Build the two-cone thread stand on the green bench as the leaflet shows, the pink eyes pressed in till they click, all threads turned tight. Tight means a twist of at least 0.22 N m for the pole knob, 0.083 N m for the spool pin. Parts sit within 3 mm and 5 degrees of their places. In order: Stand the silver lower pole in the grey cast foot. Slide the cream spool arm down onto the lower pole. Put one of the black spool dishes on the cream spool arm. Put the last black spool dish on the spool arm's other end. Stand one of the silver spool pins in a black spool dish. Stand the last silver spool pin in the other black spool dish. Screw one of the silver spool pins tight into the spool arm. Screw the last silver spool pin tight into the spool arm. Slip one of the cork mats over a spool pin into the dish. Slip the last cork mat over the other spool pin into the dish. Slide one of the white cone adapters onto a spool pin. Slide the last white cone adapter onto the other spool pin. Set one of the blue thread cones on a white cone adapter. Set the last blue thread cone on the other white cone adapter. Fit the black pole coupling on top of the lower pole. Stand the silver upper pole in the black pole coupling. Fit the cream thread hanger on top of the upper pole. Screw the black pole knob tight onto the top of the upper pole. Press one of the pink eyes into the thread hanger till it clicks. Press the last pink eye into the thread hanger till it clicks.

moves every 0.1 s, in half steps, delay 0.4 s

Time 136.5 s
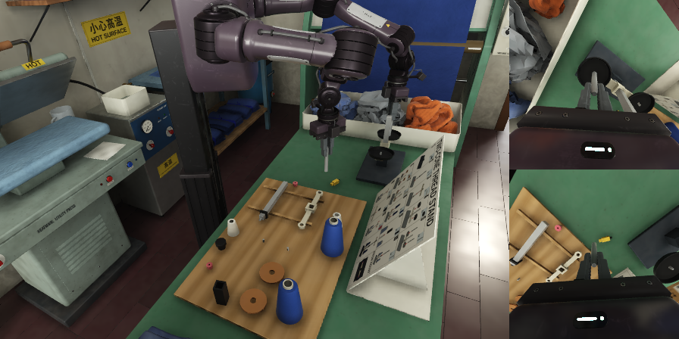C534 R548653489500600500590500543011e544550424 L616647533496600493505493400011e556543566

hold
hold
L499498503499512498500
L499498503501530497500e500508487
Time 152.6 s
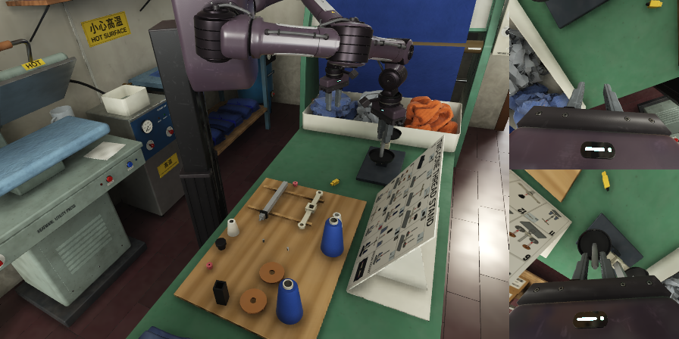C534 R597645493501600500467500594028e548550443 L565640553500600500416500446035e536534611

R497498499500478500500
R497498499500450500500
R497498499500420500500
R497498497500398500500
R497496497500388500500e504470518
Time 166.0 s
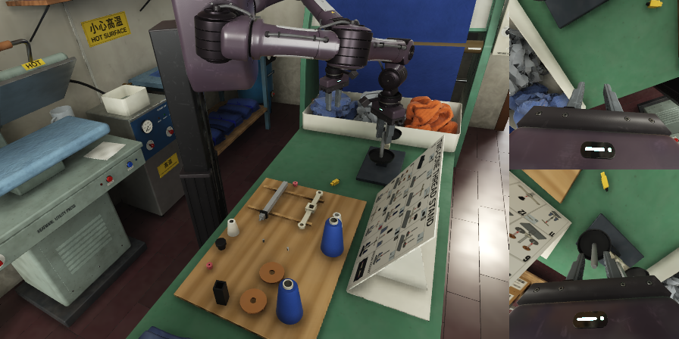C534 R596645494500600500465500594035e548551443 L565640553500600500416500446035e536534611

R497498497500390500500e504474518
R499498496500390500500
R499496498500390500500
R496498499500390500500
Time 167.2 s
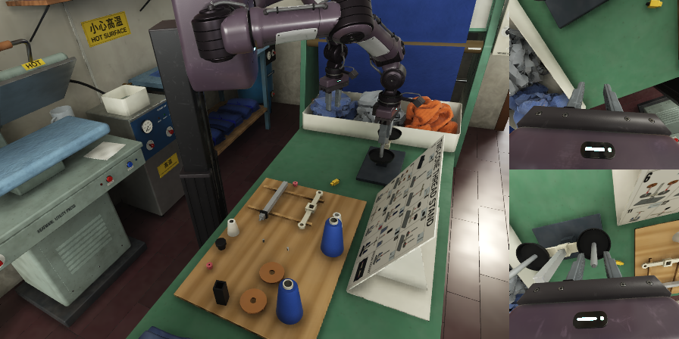C534 R597645494499600500444500417035e549537449 L565640553500600500416500446035e537534611

R497498499500390500500e503502508
R495500498500390500500e500504506
R495498498500390500500e499504504
R497498497500392500500e501504504
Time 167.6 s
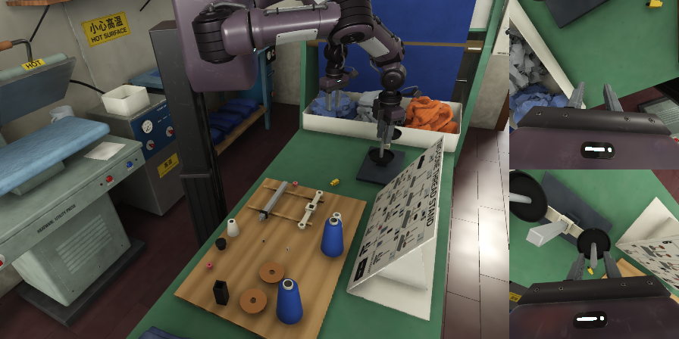C534 R597645494499600500534500406035e549537449 L565640553500600500416500446035e536534611

R499498496500390500500e499508504
R497498497500390500500e499506504
R497498497500394500465e500500506
R497498499500418500500
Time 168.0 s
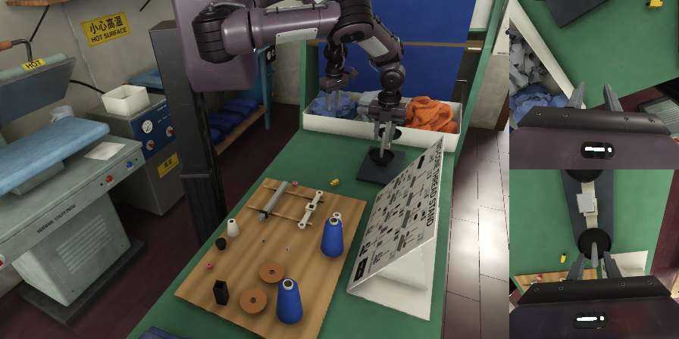C534 R596645494500600499588500453035e549537449 L565640553500600500416500446035e536534611

R497498499500446500500
R497498499500474500500
hold
hold
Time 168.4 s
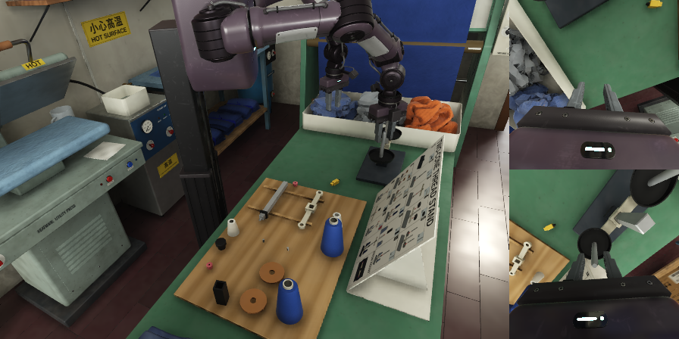C534 R596645493500600500592500539035e549536449 L565640553500600500416500446035e537534611

hold
R497500497500500500500
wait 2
R495498498500522500500
R496498499500548500500
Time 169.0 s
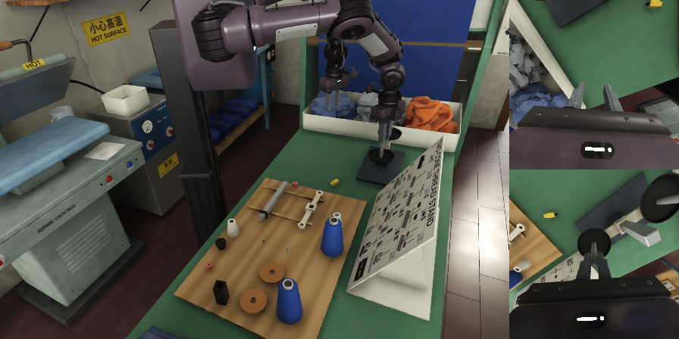C534 R597645494500600500584500555011e549535450 L565640553500600500416500446035e537534611

R497500499500576500500
R499500496500598500500
R499500496502606499500
R497500497502608499500
R497498499500610500500
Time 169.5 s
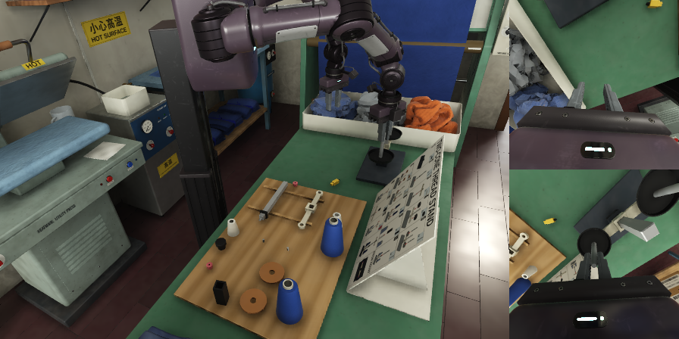C534 R596645494500600499592500539011e549536449 L565640553500600500416500446035e537534611

R497498499500610500500
R497500499500608500500
R497500497501608497500
R497500497501608497500e499520498
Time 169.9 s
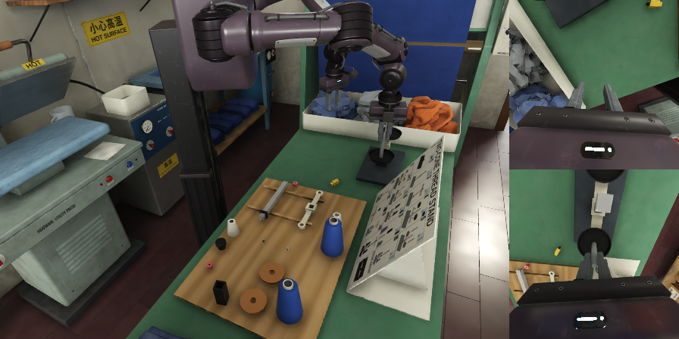C534 R596645494500600500593500464011e549542446 L565640553500600500416500446035e537534611

R497498497500610500500e501508508
R497498499500610500500e499504509
R497498499500610500500e498502505
R497498497500608500500e501504508
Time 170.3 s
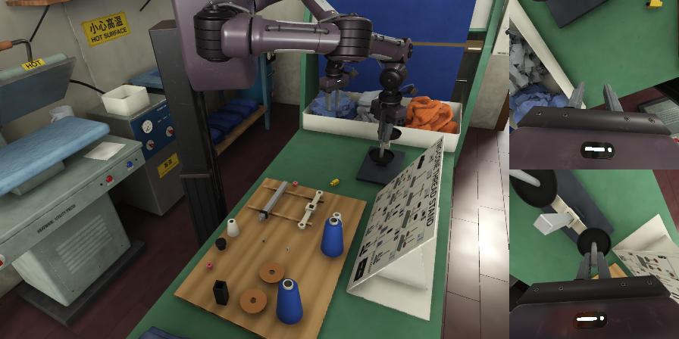C534 R597645494500600500536500407011e548549444 L565640553500600500416500446035e537534611

R497498497500608500500e501504508
R497498497500610500500e501500508
R497498497500610500500e501502508
R495498498500610500500e500502506
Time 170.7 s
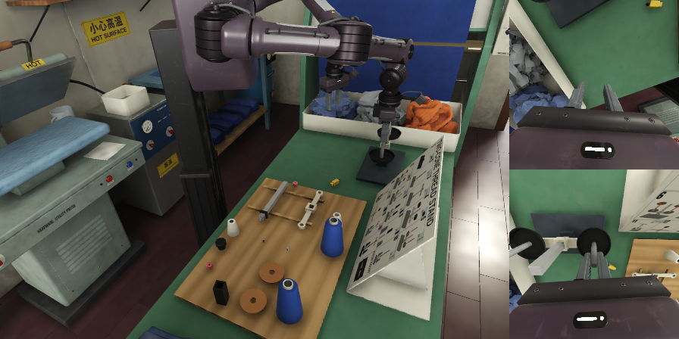C534 R597645494499600500455500411011e548550444 L565640553500600500416500446035e536534611

R495498498500606500500e501500508
R497498497500580500500
R497498497500552500500e502502510
R497498497500528500500
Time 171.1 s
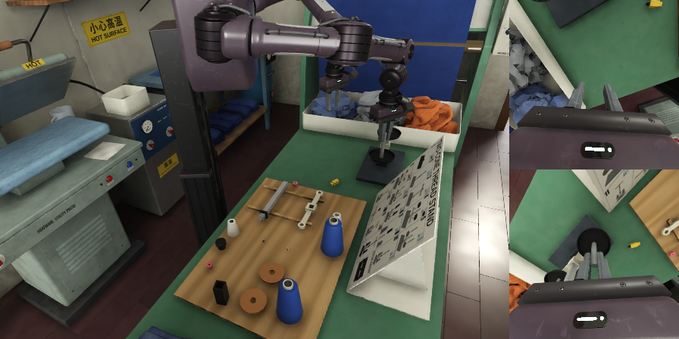C534 R597645494500600501404500473011e548550443 L565640553500600500416500446035e536534611

hold
hold
R497498497497520499500
R495498498499544498500e503504509
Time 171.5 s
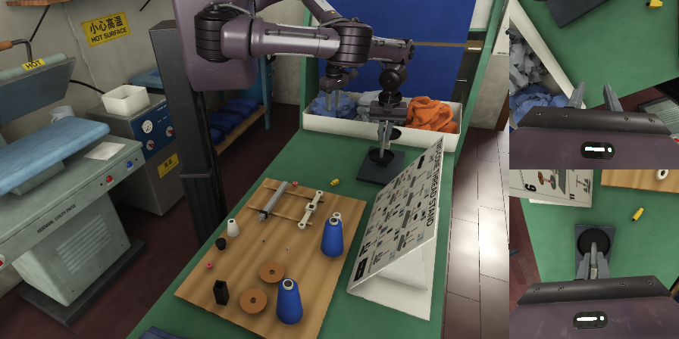C534 R597645494500600501406500533011e548550443 L565640553500600500416500446035e536534611

R494500496500572500500e500504506
R496498495500592500500e502502510
R496498495500602500500e502498510
R499498496500600500500e499500509
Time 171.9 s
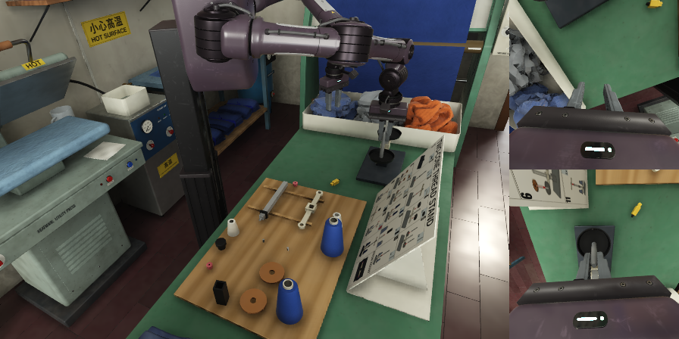C534 R597645494500600500410500543011e548550443 L565640553500600500416500446035e536534611

R499498496499580498500
R499498496499552498500
R498500494497526499500
hold
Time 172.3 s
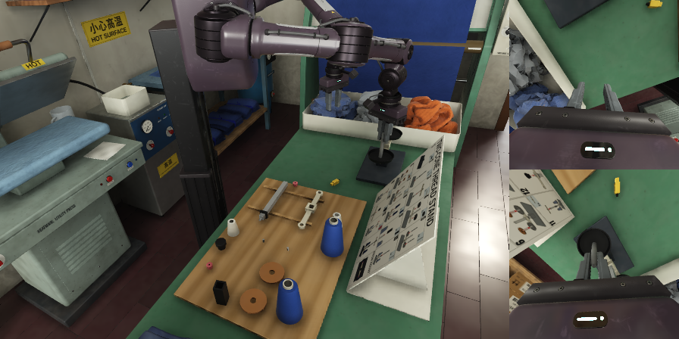C534 R596645494500600501453499588012e548550443 L565640553500600500416500446035e536534611

R497498497500502500500
hold
hold
R497498499497496499500
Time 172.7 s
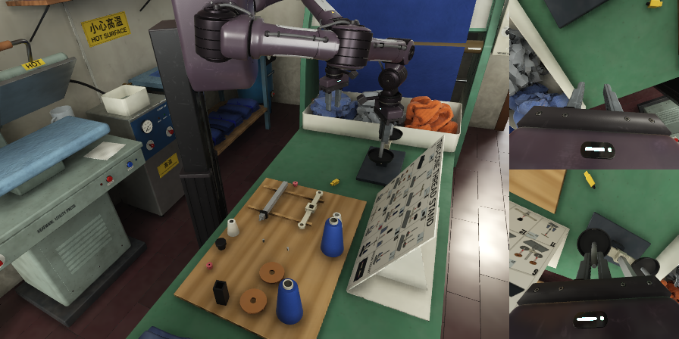C534 R597645494500600500493500600011e548551443 L565640553500600500416500446035e537534611

R496498499497490499500
hold
hold
hold
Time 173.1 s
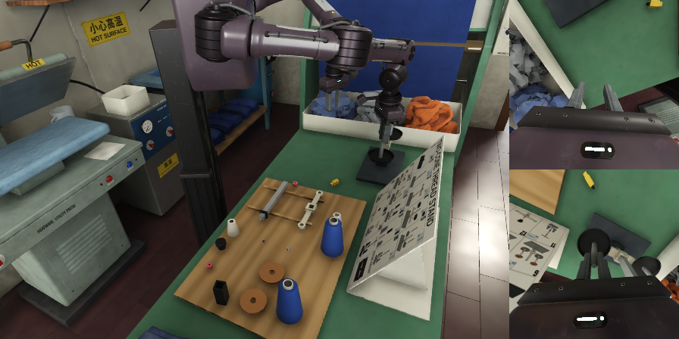C534 R597645494500600501494499600011e548551443 L565640553500600500416500446035e537534611

R495500498501522502500
R495500498501546502500
R499500496500554500500
R499498496499552498500
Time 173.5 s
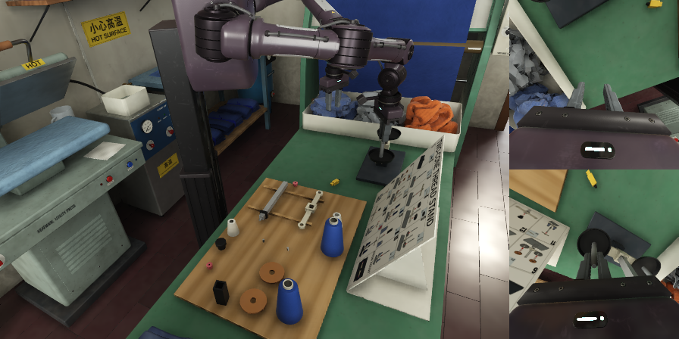C534 R597645494501600500490500600011e548551443 L565640553500600500416500446035e537534611

R500498494499534498500
hold
hold
R497498497
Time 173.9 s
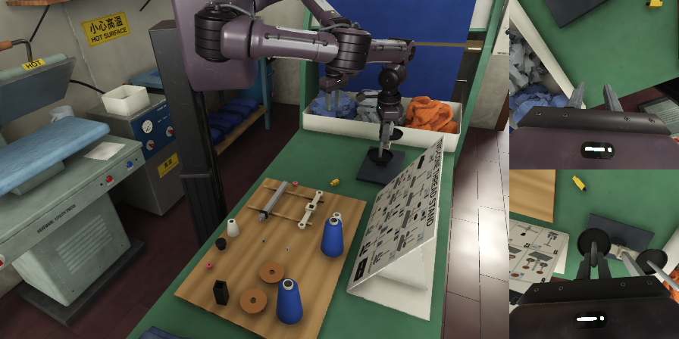C534 R596645494500600500516500599012e548553443 L565640553500600500416500446035e537534611

hold
R497498497498496501500
R499498496498490501500
hold
hold
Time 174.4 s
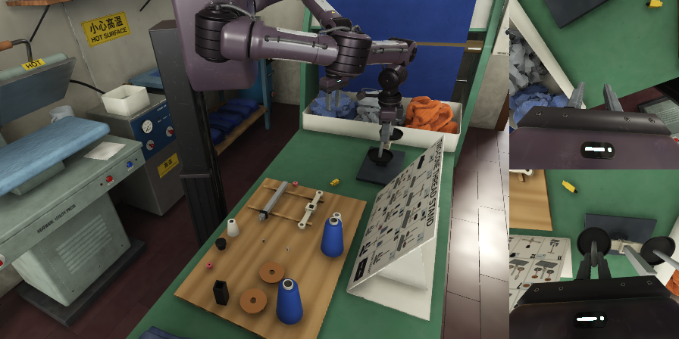C534 R597645494500600500531499595011e547554443 L565640553500600500416500446035e537534611

hold
hold
R496500499500498500500
R497500499500496500500
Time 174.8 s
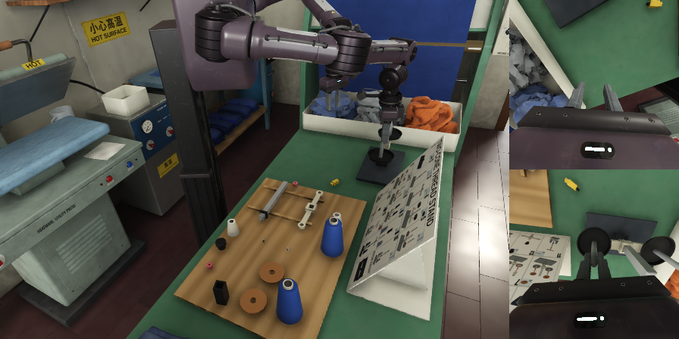C534 R597645494501600500527500596011e547554443 L565640553500600500416500446035e537534611

hold
hold
hold
R495500498501500502524
hold
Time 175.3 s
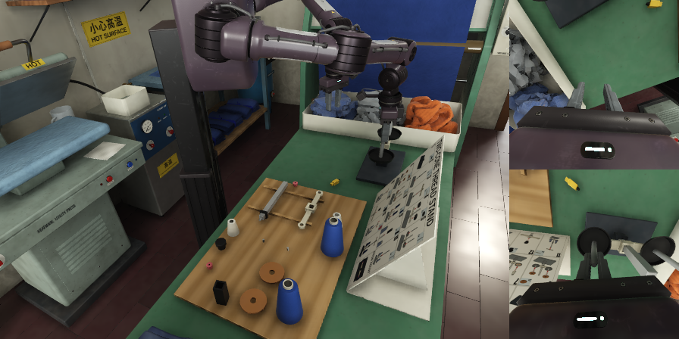C534 R597645494501600500525500597011e547554443 L565640553500600500416500446035e537534611

hold
hold
hold
hold
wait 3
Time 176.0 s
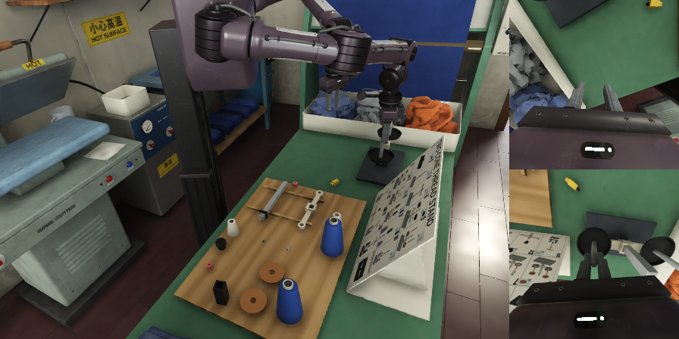C534 R597645494501600500525500597011e547554443 L565640553500600500416500446035e537534611

hold
R497490497
R497480497e504484505
R497458497500492500500e508470504
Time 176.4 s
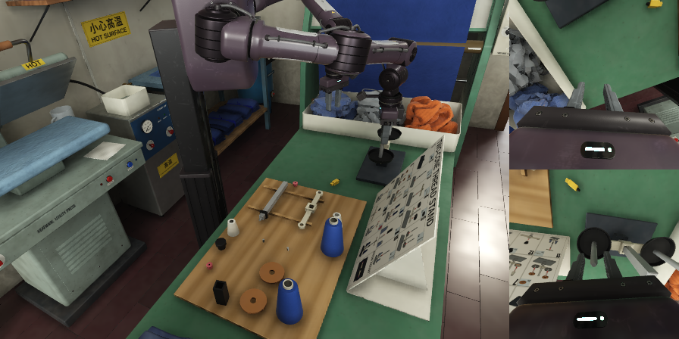C534 R597645494500600500525500597035e547554443 L565640553500600500416500446035e536534611

R497430497501480502500e509444501
R484428487497460503540e504426494
R465454468491436505540e502416493
R450480450488420509540e497432486
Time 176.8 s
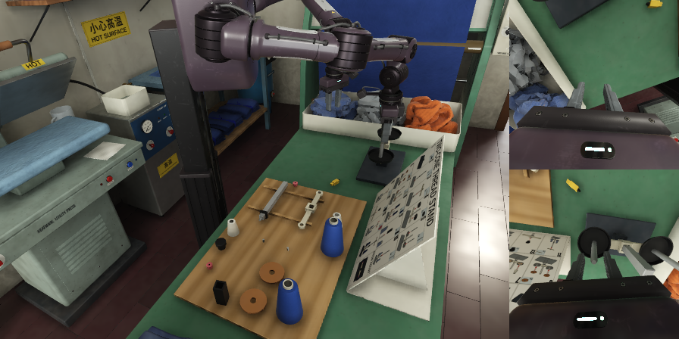C534 R597643494500600500524500597035e548552443 L565640553500600500416500446035e536534611

R444492442488416507540e494452477
R441496438486416507540e492464471 L492504471497498497540
R441498438486418507540 L482516428490494491540
R442498440485418506540 L474526399487492488540
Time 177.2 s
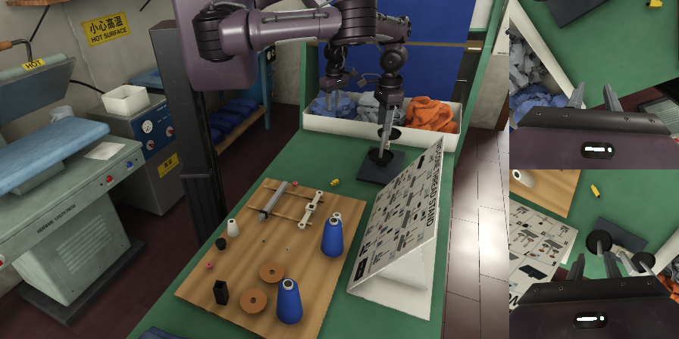C534 R592631489498600495487504599035e549537440 L565640553500600500416500446035e536534611

R442498440485416506540 L470528390484492487540
R444498440485416506540e486468473 L469526388484492487540
R444498442485416506531e483466472 L471526391484490487534
R444498442485418506500e481468471 L473524391483490487500
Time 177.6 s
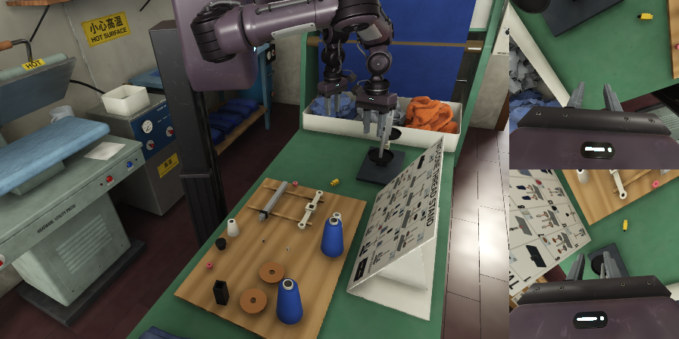C534 R580630477499599484430511570035e546528433 L563643544504600496418501443035e539536608

R443498444485418506500e479472467 L473526391483492487500
R444500446485416506500e478486457 L473526391484492487500
R447500447485416506500e476500445 L471524391484490487500
R452506451485418506500e474520435 L474522401485492488500
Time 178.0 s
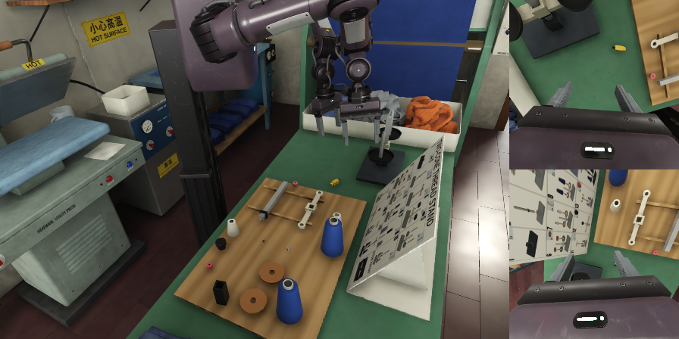C534 R568630464509596476402513512075e543520425 L557649519514598485422502438086e546544597

R459514458486418503500e467544421 L479518418488494490500
R466526470489420500500e458562415 L484514446491496493500
R476536481490424497500e444572410 L491506469494498496500
R485538488492432495500e438568418 L495502487
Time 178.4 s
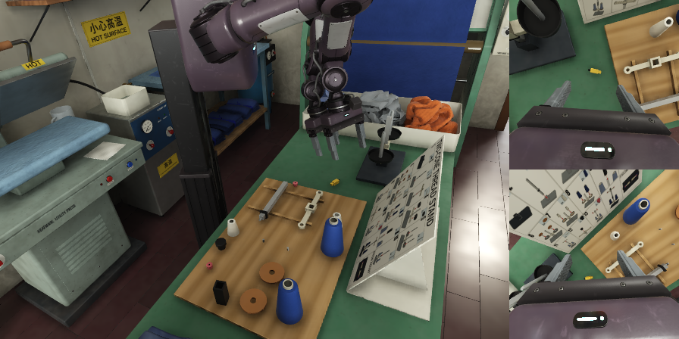C534 R557630452522594475414507450086e538516416 L551655495524594475426501432086e552554581

R493538498493442494500e431562429
R497530503496456495500e438546446
R499518503499474496500e455526465
R499508503499488496500e478516480
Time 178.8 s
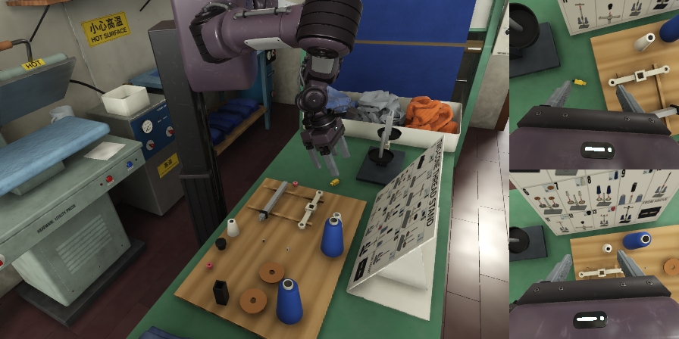C534 R551637445535592485456502410086e528528397 L548658484529591471428501430086e552561571

R499502503499496498500
hold
hold
hold
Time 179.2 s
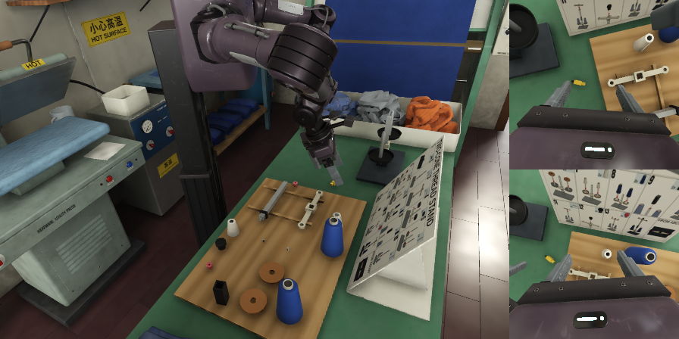C534 R550642445541591493482500402086e516538385 L548658484529591470428501430086e552561571

hold
hold
R500500506 L499500503
R499500509 L499500504
hold
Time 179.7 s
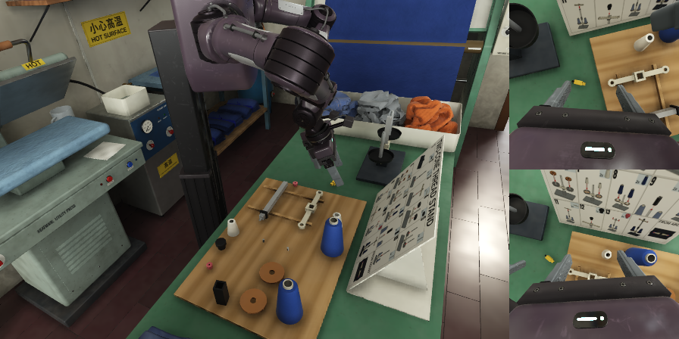C534 R550643445542591493483500401086e514539385 L548658484529591470428501430086e552561571

hold
hold
R498498501
B500498496
B499492486
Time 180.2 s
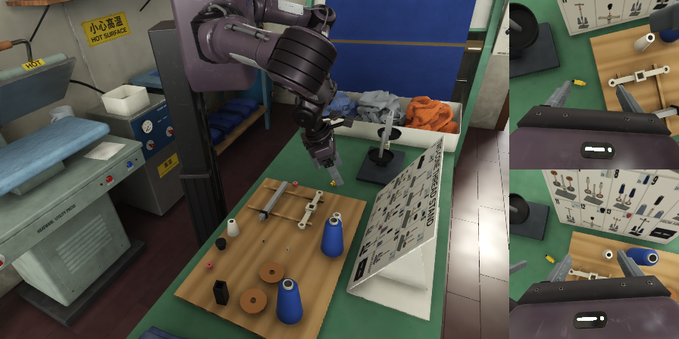C534 R550643446542591493483500401086e515539385 L549658485529591470428501431086e552561571

B498484473
B497476460
B496469449
B494464440
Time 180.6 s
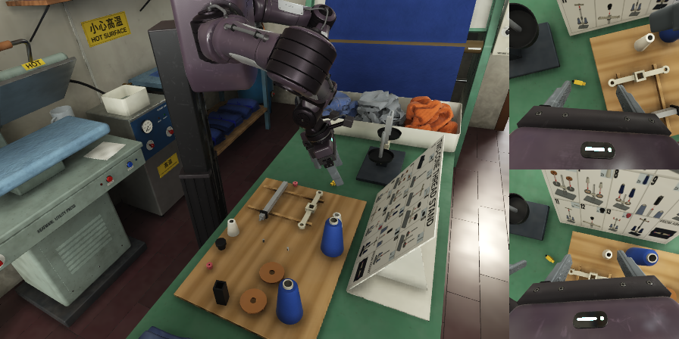C534 R550643446542591493483500402086e515539385 L548658484529591470428501431086e552561570

L495498498 B493460433
B493458428
B493457425
B493457426
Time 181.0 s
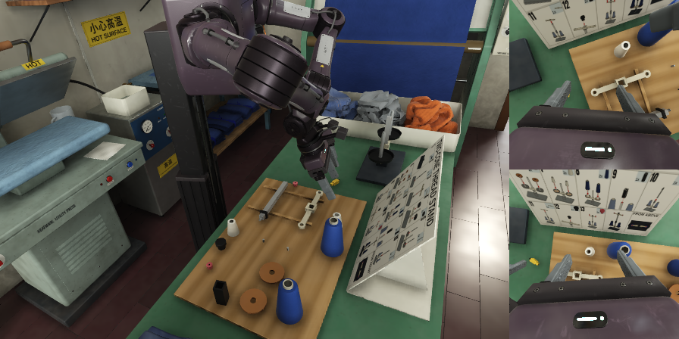C534 R541643427540591488472500404086e498539370 L544658465526591467420500439086e557561550

B493459429
B494462435
B495466442
B496472453
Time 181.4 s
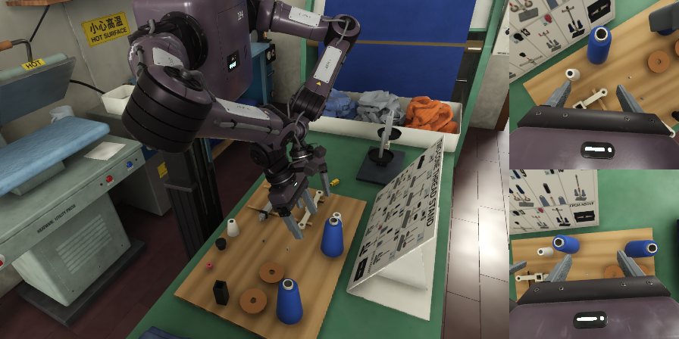C534 R517643393537591480452500412086e464539347 L528658430518591462409501458086e560561510

B497479464
B498487477
B499495490
hold
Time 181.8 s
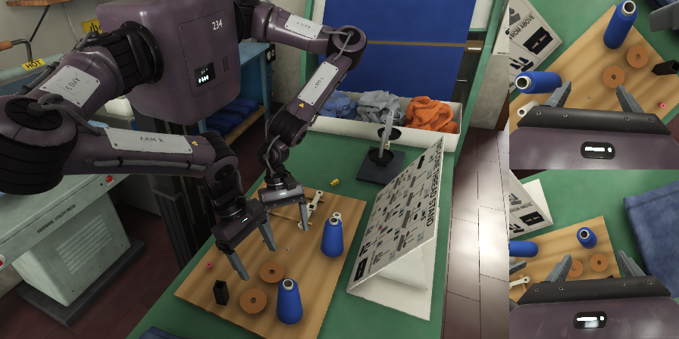C534 R488643366532591473435501424086e428539333 L506658401510591460403501477086e554561474

hold
hold
hold
hold
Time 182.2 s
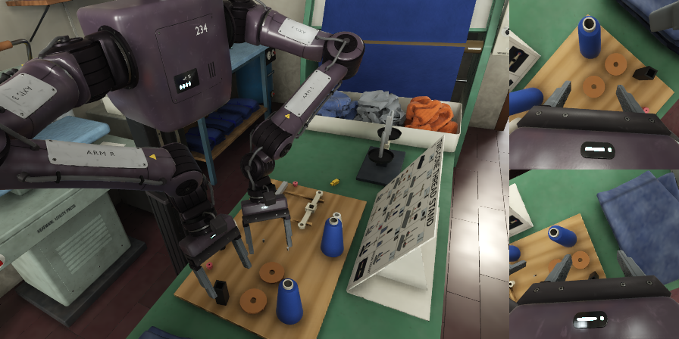C534 R476643359530591471429501429086e414539329 L497658391507591459401501485086e550561461

hold
hold
hold
hold
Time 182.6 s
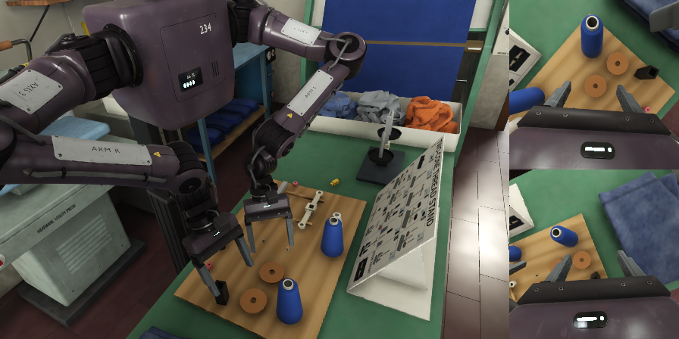C534 R477643359530591470429500429086e413539330 L498658392507591459401500484086e550561460

hold
hold
hold
hold
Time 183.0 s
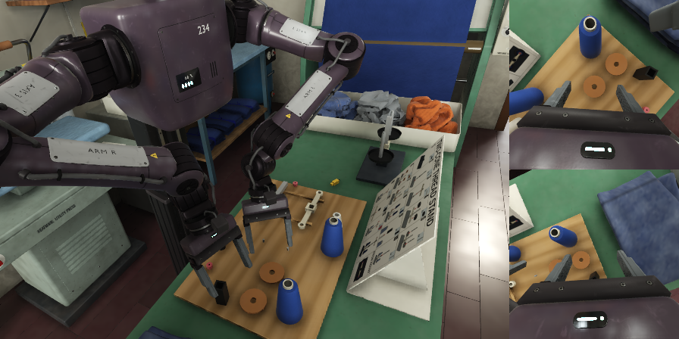C534 R477643359530591470429500429086e413539330 L497658392507591459401501485086e550561460

L496532501
L494566502498500501500
L494578502
L494572502
